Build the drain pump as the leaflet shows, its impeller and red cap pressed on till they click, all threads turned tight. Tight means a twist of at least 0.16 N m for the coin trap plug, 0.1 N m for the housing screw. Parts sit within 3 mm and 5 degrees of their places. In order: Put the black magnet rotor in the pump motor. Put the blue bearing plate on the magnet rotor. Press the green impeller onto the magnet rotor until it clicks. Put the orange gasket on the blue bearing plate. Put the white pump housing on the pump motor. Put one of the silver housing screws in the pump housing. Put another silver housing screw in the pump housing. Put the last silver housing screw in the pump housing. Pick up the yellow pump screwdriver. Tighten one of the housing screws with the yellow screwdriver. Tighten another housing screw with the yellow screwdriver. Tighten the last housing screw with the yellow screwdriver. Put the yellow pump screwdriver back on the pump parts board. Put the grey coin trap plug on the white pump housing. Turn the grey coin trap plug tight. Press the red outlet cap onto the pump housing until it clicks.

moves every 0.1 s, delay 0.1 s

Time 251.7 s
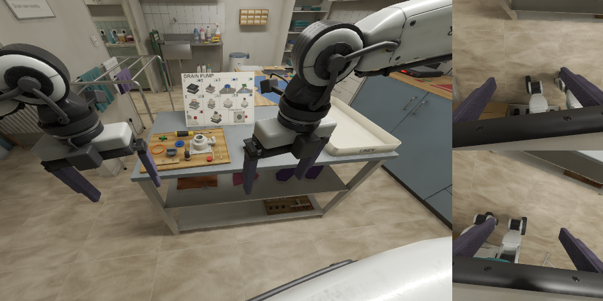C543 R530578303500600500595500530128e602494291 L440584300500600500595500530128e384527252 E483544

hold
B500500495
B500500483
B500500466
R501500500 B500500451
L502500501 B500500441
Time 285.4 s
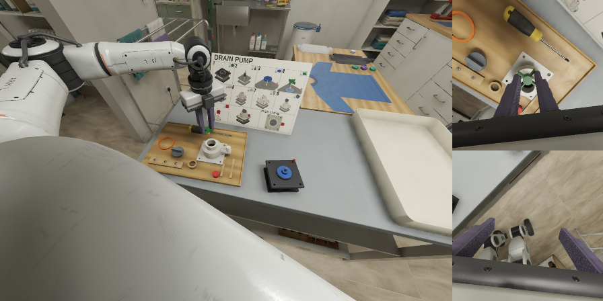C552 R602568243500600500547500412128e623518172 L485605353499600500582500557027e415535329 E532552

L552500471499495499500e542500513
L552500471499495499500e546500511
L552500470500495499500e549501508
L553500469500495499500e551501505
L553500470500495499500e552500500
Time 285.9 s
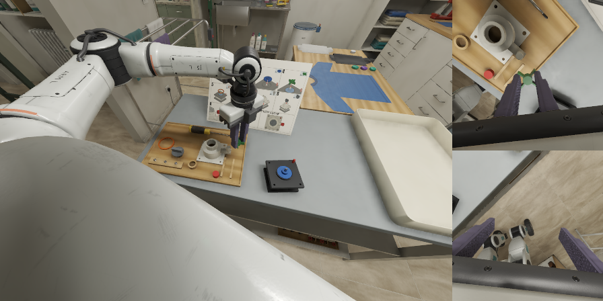C552 R602569243500600500547500412128e623518172 L514606337499600500577500564027e440535336 E532552

L552500470500496499500
L551501471500496499500
L550502472500495499500
L542502476500496500500
L530503483500498499500
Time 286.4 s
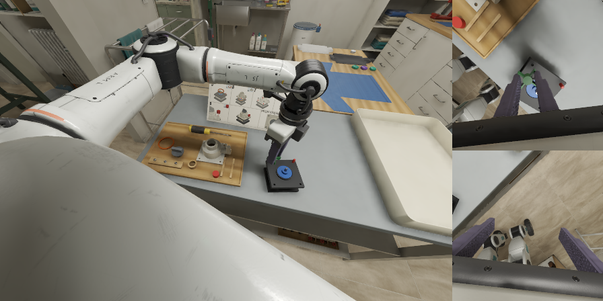C552 R602568243500600500547500412128e623518172 L543606321500600500570501571027e469535333 E532552

L517503491500499499500
hold
L501500500
hold
hold
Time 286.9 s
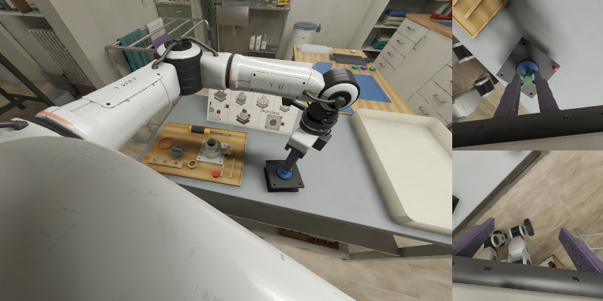C552 R602568243500600500547500412128e623518172 L552607316500600500569500573027e478536330 E532552

L499508500
L499516501
L500517501
L500512500
L500506499
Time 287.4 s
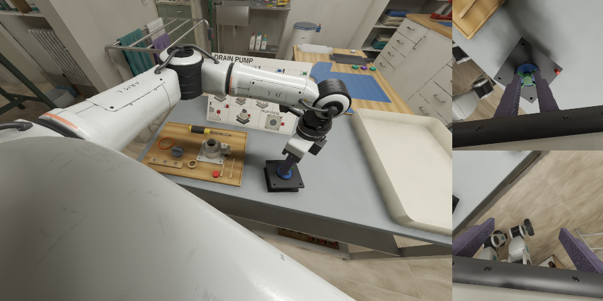C552 R602568243500600500547500412128e623518172 L552613316500600500569500573027e478538330 E532552

hold
L500503500500500500500
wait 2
L499506500
L500509500
L499512500
L499514500
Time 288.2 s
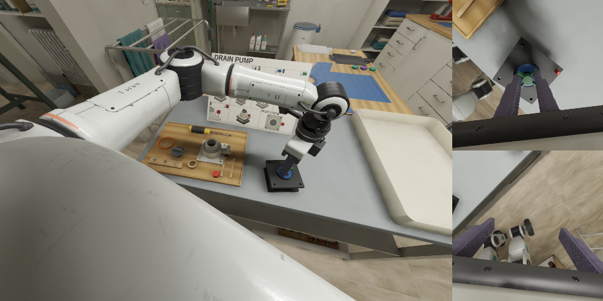C552 R602568243500600501547501412128e623518172 L552613316500600500569500573027e479539330 E532552

hold
hold
L499508500
L499504500
L499503499
hold
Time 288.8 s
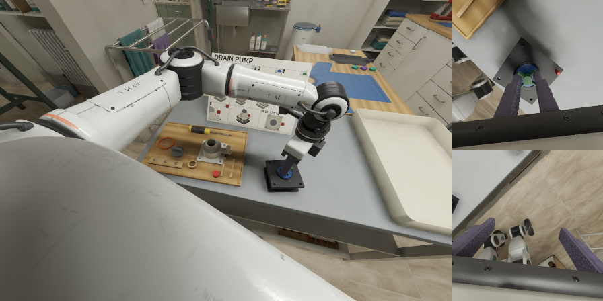C552 R602568243500600500547501412128e623518172 L552613316500600500569500573027e478539330 E532552

hold
L500503500
hold
L500503499500500500540
L499503499500500500540
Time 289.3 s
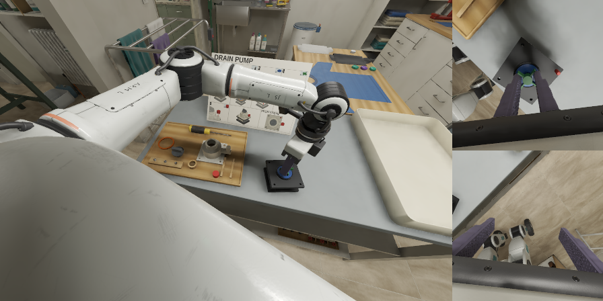C552 R602568243500600500547501412128e623518172 L552613316500600500569500573027e478539330 E532552

L499503500500500500540
L500503500499500500540
L500501500499500500540
L500500500500500500526
L500500500
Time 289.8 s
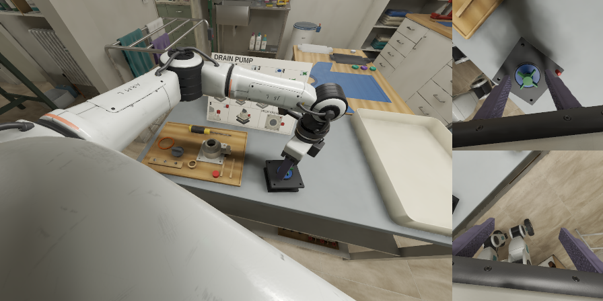C552 R602568243500600500547500412128e622518172 L552614316500600500569500573067e478540330 E532552

hold
hold
hold
L500498500
L498492501
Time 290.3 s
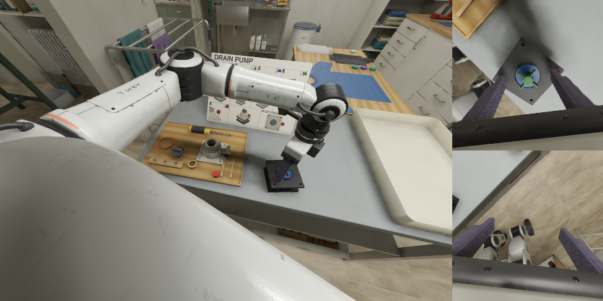C552 R602568243500600500547500412128e623518172 L552614316500600500569500573088e478539330 E532552

L493485503
L477485509
L460488515500499500500
L449493518
L446497519
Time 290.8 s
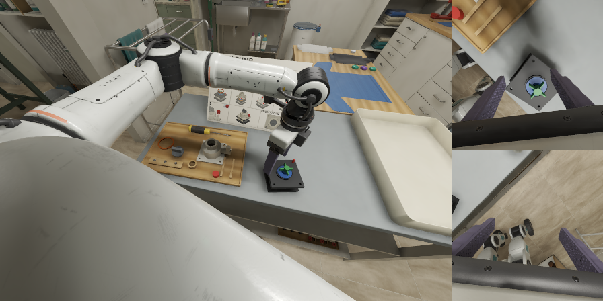C552 R602568243500600500547501412128e622518172 L539607321501600500568499573088e468536333 E532552

L446500520
L446500521499499501500
L445500520e446496497
L445500520500499501500
L446500520
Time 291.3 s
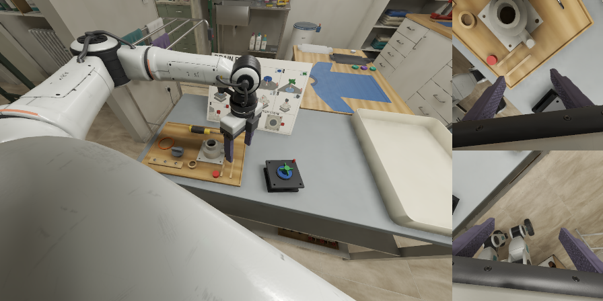C552 R602568243500600500547501412128e623519172 L509607332501600500567500574088e436535335 E532552

L446501520
L446501520500499501500
L446500520
L446500521
L446500520500499501500
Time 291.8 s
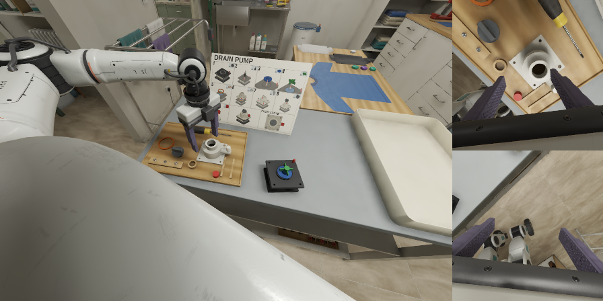C552 R602569243500600500547501412128e623519172 L479607343501600500566499575088e408535325 E532552

L446501520
L446502520
L446505520500499501500
L447509520
L452517518
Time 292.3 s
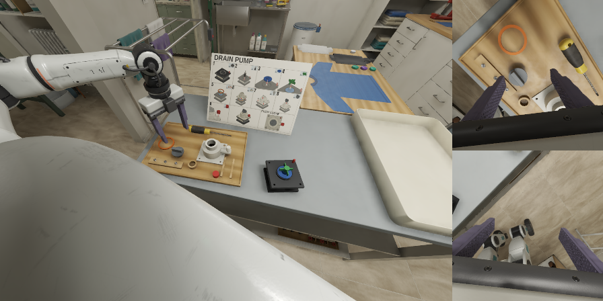C552 R602569243500600500547501412128e623519172 L448609354500600500565500576088e389536310 E532552

L460523516500499500500
L474524510
L489520504
L497511501
hold
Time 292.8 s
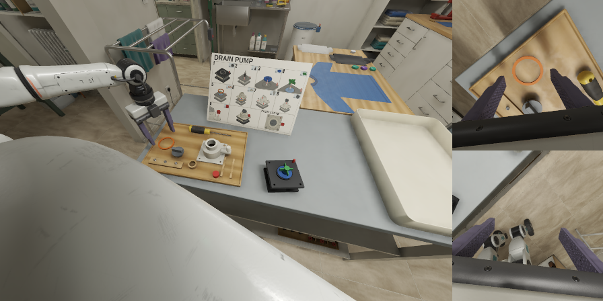C552 R602568243500600500547501412128e623519172 L433620359500600499565500576088e385536304 E532552

hold
hold
L501505500
L501510500
L500517500
L501521500
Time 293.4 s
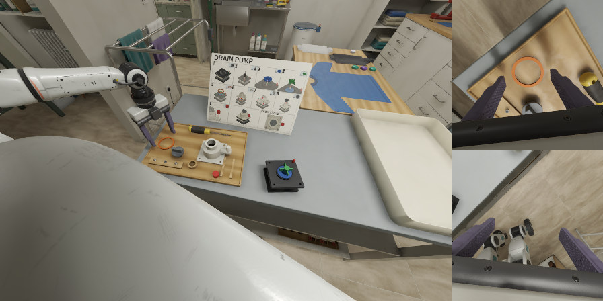C552 R602569243500600500547501412128e622519172 L433622359500600500564500576088e385536305 E532552

L501517500
L500511500
L500506500
hold
hold
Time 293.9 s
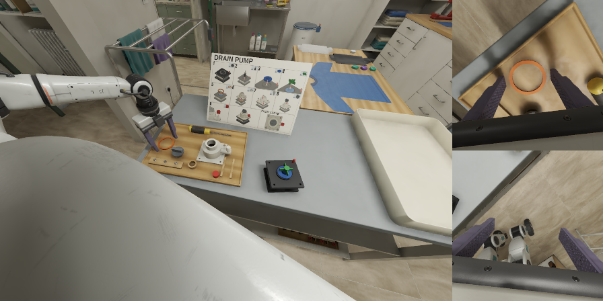C552 R602569243500600500547501412128e623519172 L433630359500600500564500576088e386537306 E532552

L500500500500500500475
hold
hold
hold
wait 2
L500498500
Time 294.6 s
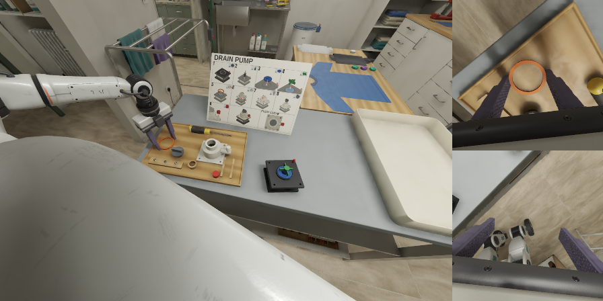C552 R602569243500600500547501412128e623519172 L433630359500600500564500577070e386537306 E532552

L500490500
L501479500500500500490
L507465498
L516455494500501500500
L530458489
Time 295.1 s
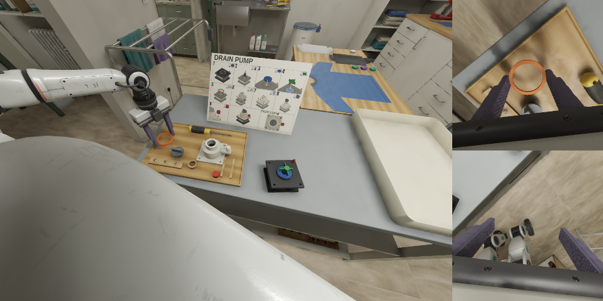C552 R602568243500600500547500412128e623519172 L435621359500600500564500577070e385536305 E532552

L543468484
Re500501500 L551481481e519497523
L555491480499501500500
L556496479
L557500478
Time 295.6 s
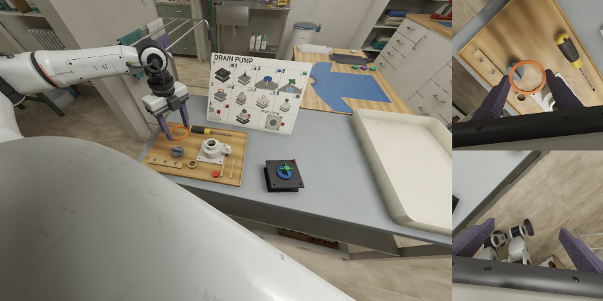C552 R602568243500600500547500412128e623519172 L458605351500600500565500576070e393535314 E532552

L557500479500501499500
L556500479e542498527
L556500479500501499500e546497524
L557500479e550499521
L557501479500501499500e553501518
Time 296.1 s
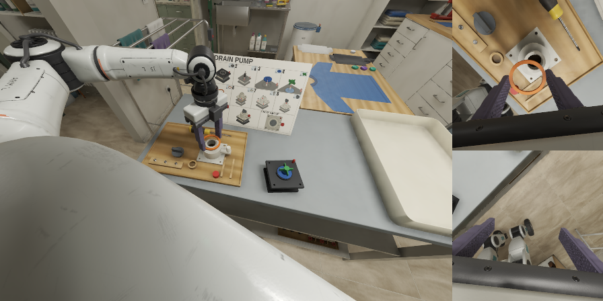C552 R602569243500600500547500412128e623519172 L490606339499600500567500575070e416535329 E532552

L556500479e555501513
L556500479500501499500e556500509
L556500479e557500504
L556500479e557500499
L556500479500501499500
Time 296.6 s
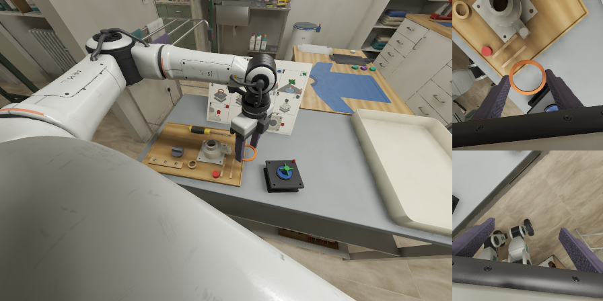C552 R602569243500600500547500412128e623519172 L521606327499600500568501574070e447535336 E532552

L555501480
L551502481500501499500
L539503485
L525503491
L511502497
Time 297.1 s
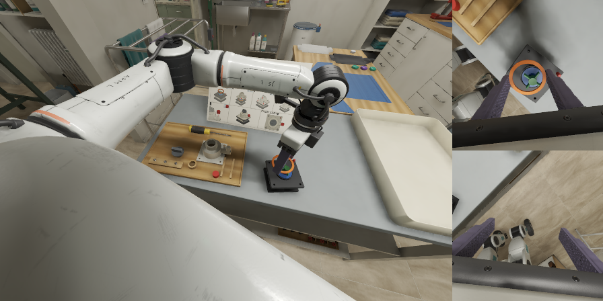C552 R602569243500600500547500412128e622519172 L549606317499600500568501573070e476536331 E532552

hold
L500500501
hold
L500501500
L500506500
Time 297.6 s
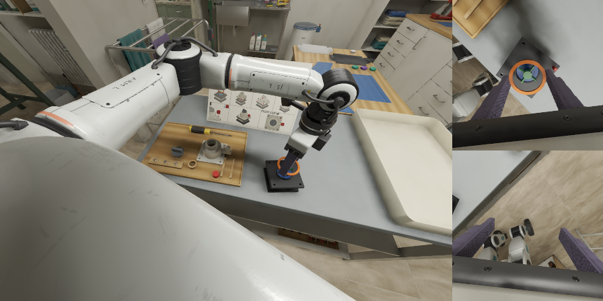C552 R602569243500600500547501412128e623519172 L552607316500600500569500573070e478536330 E532552

L500512500
L500518500
L500521500
L500519500
L500516500
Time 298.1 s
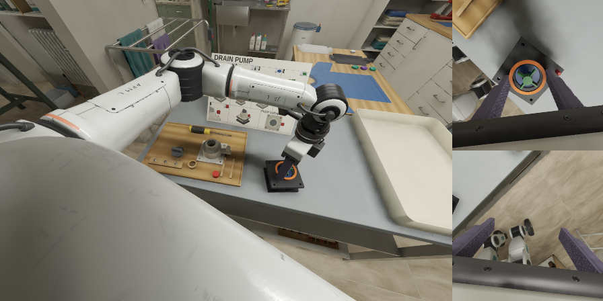C552 R602569243500600500547501412128e623519172 L552615316500600500568500573070e478540329 E532552

L500513499
L500513500
L500511500
L500510500
L500506500
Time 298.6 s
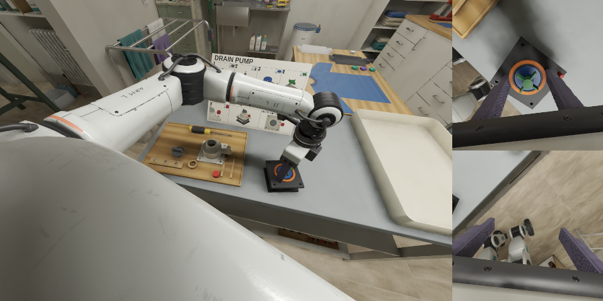C552 R602569243500600501547501412128e623519173 L553618316500600500568500573070e479542329 E532552

L500502500
L500501500
hold
hold
hold
L500501500500500500510
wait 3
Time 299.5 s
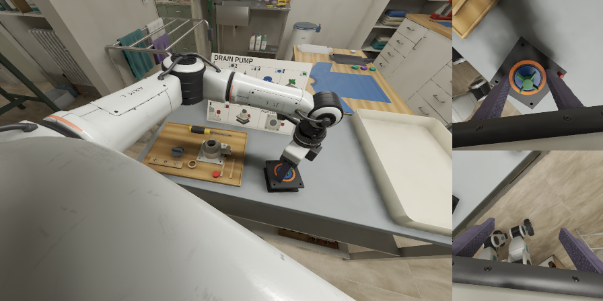C552 R602568243500600500547501412128e623519172 L552618316500600500568500573070e479542329 E532552

hold
hold
L500499499
L500492499
L498484501
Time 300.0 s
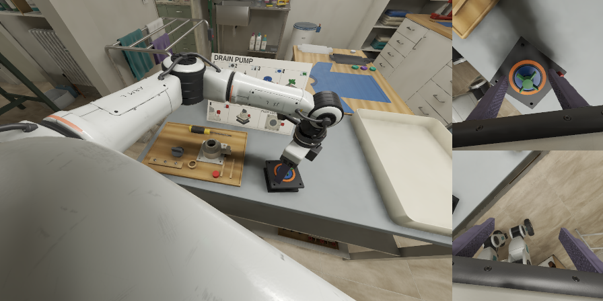C552 R602569243500600500547500412128e623519172 L552618316500600500568500573080e479542329 E532552

L486478507
L472477514
L460485520500499500500
L452493523
L449498524499499501500
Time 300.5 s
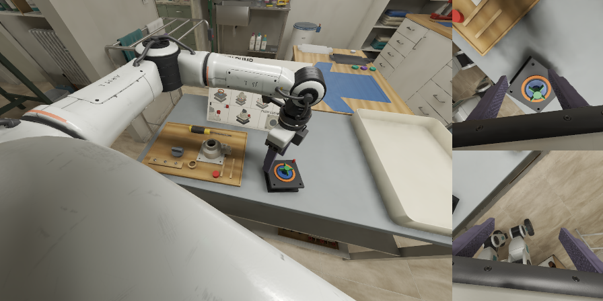C552 R602569243500600500547501412128e623519172 L538608323500600500568499573080e467536334 E532552

L449499524500498501500
L450500524
L450500524500499500500
L449501524499499500500e450497494
L449501524499499501500e453496491
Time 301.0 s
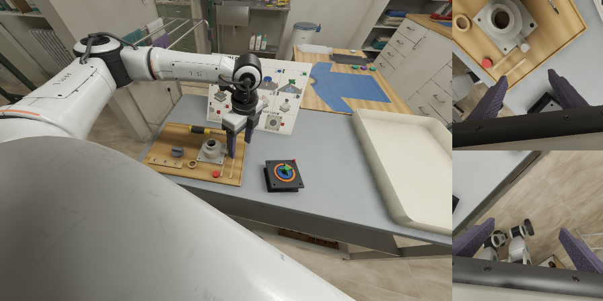C552 R602569243500600501547501412128e623519172 L513607335501600500566499575080e437536335 E532552

L452501523500499501500
L456502521500498501500
L467504515
L480504510
L491502505
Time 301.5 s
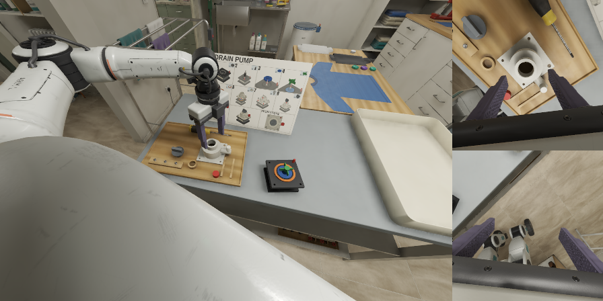C552 R602568243500600501547501412128e623519172 L487609346501600499564500576080e415535329 E532552

hold
hold
hold
hold
L500505500500500500488
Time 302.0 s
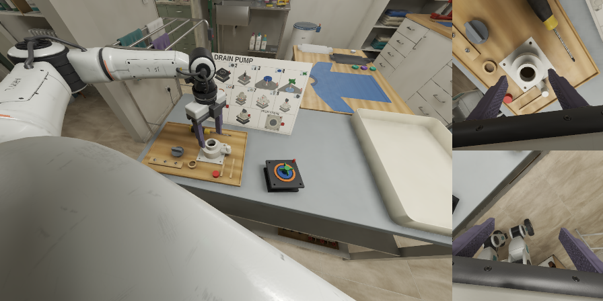C552 R602568243500600500547501412128e623519172 L486609347500600500564500576080e413536328 E532552

L500510500
L500516499
L500520499
L500517500
L500512500
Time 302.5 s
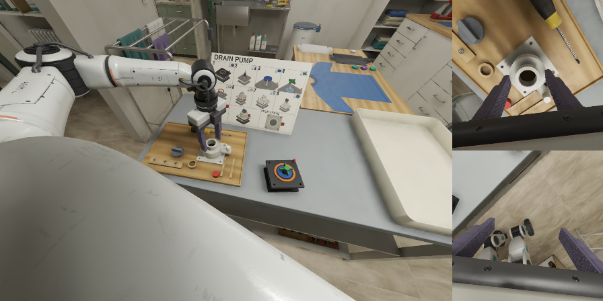C552 R602568243500600500547500412128e623519172 L486616347500600499564500576068e414538328 E532552

hold
L500502500
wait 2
L499500500500500500460
L499499500500500500460
L500499500500500500460
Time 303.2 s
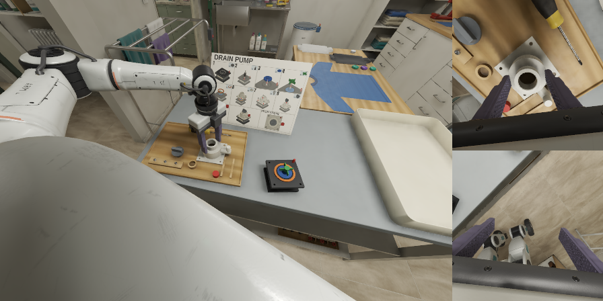C552 R602568243500600500547501412128e623519172 L486619347500600500564500576068e414539328 E532552

hold
L500500500500500500460
L500500500500500500490
L500499500500500500490
L500491500500500500490
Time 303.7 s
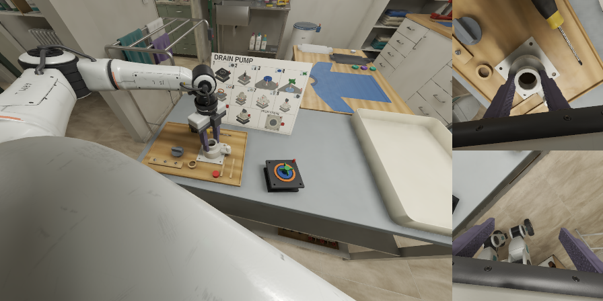C552 R602568243500600500547500412128e623519172 L486618347500600500564500576047e414539328 E532552

L501479499
L506463496500498500500
Re500500501 L514452490500496500500e508482504
L526456480500496500500e519481508
L536467471500496500500
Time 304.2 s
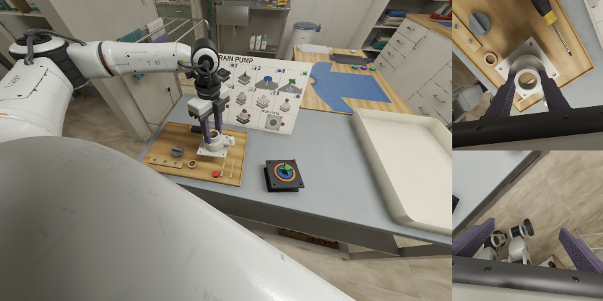C552 R602568243500600500547500412128e623519172 L490601344500600500561500579047e415534329 E532552

L543480465500496500500
L547490462500496500500
L548496461500496500500
L548499461500496500500e553493505
L548501461499496499500
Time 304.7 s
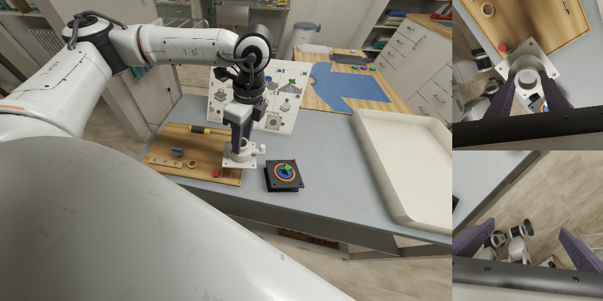C552 R602568243500600500547500412128e623519172 L515593324499600500555500583047e438529335 E532552

L547500462499496499500
L546500463500496499500
L543502465500496499500
L533503473500497499500
L521503483500498499500
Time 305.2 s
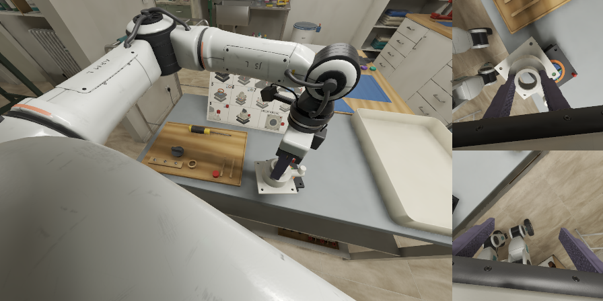C552 R602568243500600500547500412128e622518172 L540594304499600500549500587047e468527333 E532552

L510502493
hold
hold
L499500500
L500500501
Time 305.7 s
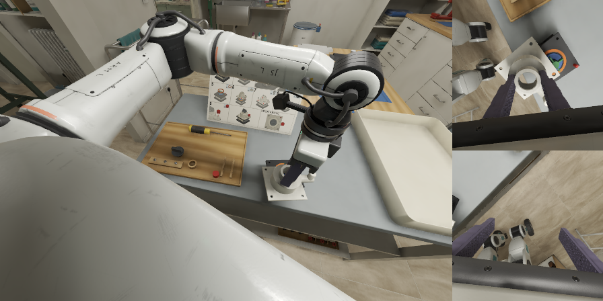C552 R602568243500600500547500412128e623519172 L544595301500600500547500588047e475527331 E532552

L504500507
L508501515
L514502525
L518503532
L515505528
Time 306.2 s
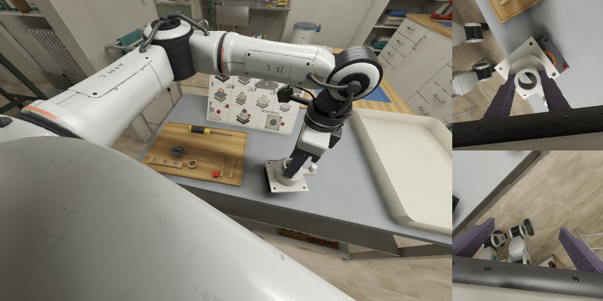C552 R602568243500600500547500412128e623519172 L548596309500600500547501588047e476528330 E532552

L509507518
L504511508
L501515502
L500517500
L500516500
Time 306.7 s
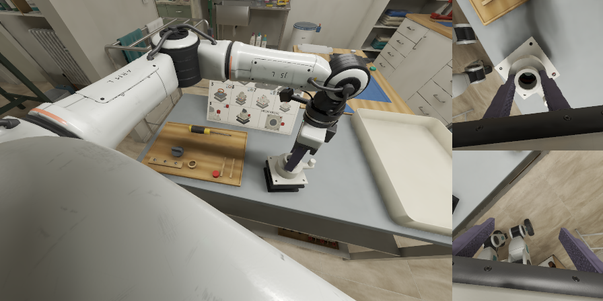C552 R602568243500600500547500412128e623519172 L552602316500600500547500588047e478531330 E532552

L500512500
L500507500
L500504500
hold
hold
L500502500500500500510
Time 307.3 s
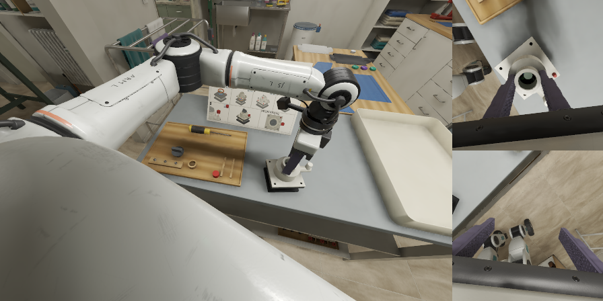C552 R602568243500600500547501412128e623519172 L552606316500600500548500588047e478534330 E532552

hold
hold
hold
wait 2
L500495500
L500487500
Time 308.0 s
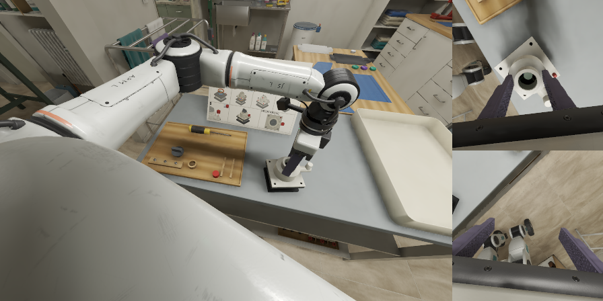C552 R602568243500600500547501412128e623519172 L552607316500600500548500588057e478534330 E532552

L491478501500497500500
L477473503500490500500
L462477506500485500500
L450487508500482500500
L443495509499481500500e446494510
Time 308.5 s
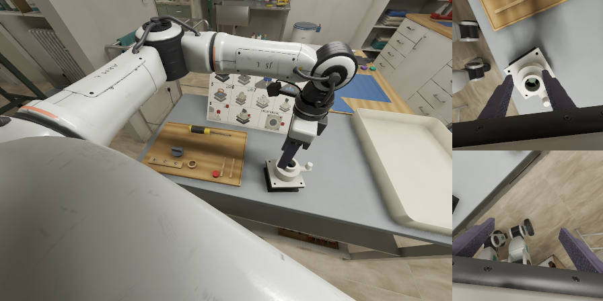C552 R602568243500600500547501412128e623519172 L542596317500600500536499593057e469529333 E532552

L442498509499480501500
L442500509500480501500
L441501509500480501500
L441501509499480501500
L441500509499481501500
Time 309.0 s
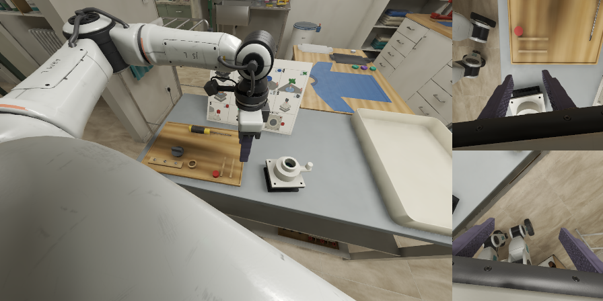C552 R602568243500600501547501412128e623519172 L511594322501600501499499600057e436528335 E532552

L441500509500481501500
L442501509500480501500
L443503509500480501500
L443506509499481501500
L444513509499481501500
